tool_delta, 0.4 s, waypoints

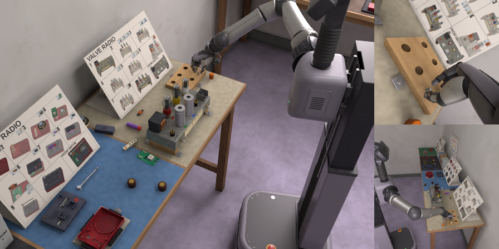R 69 1245 1594, 0 100 0, -97 0 23, 9, tips 13 24 105, 13 54 105, 5 37 63, -8 34 56. Base. Camera 1289, 1 71 71, 100 -1 0

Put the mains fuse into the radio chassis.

R500500508500500500499t500501499i500500500m500500500r500500500 B500500500
